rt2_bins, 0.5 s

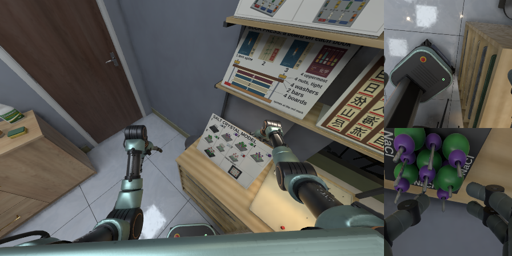R 642 -482 887, 32 -14 -94, 42 91 0, 39, tips 0 -28 146, 12 27 146, -12 28 147. L 475 213 966, 0 0 -100, 73 -68 0, 126, tips 0 75 145, 12 -74 147, -12 -74 147. Base. Camera 132 -4 1619, 65 -3 -76, -4 -100 0

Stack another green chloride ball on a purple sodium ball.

0 108 114 145 128 129 122 176 128 127 128 128 128 128 128 128 127 128 128 128 128 128 128 0 128 128 128 128 128 128 128 128 128 128 128 128
